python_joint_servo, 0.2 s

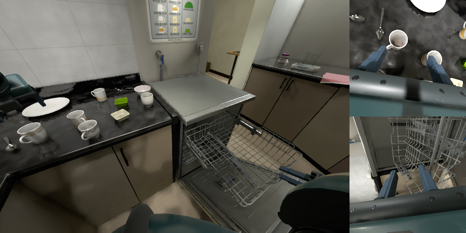R joints 23 102 -105 92 60 64 91, 246 -536 729, 86 33 -38, -27 -33 -90, 45. L joints 88 60 -63 107 58 -104 75, 523 370 1023, 51 35 -78, 63 -77 7, 88. Torso joints 283. Base. Head -14 37. Camera 114 -21 1225, 78 -19 -60, -24 -97 0
right.servo_j([0.394, 1.781, -1.825, 1.610, 1.049, 1.122, 1.583])
right.gripper.move(0.045)
left.servo_j([1.539, 1.050, -1.104, 1.874, 1.006, -1.821, 1.317])
left.gripper.move(0.088)
torso.move(0.283)
base.move(0.000, 0.000, 0.000)
head.move(-0.245, 0.645)

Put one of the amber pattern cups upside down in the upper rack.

right.servo_j([0.415, 1.808, -1.733, 1.594, 0.852, 1.065, 1.643])
left.servo_j([1.546, 0.968, -1.129, 1.796, 1.028, -1.788, 1.245])
left.gripper.move(0.084)
torso.move(0.286)
head.move(-0.242, 0.645)
